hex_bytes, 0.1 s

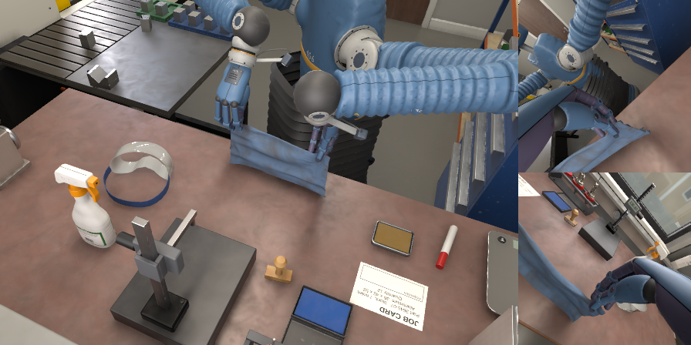R -27 634 762, 1 100 3, -43 3 -90, 0, tips 15 27 145, 23 41 141, 6 40 142, -11 42 138. L 174 634 667, -2 100 -4, -42 -5 -90, 0, tips 14 -30 144, 23 -44 142, 6 -43 142, -11 -41 138. Camera 769, 3 73 69, 100 -4 0

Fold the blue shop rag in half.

8007287AC800800800FFF800800800800800800800800800800800800805739799800800800FFF800800800800800800800800800800800800
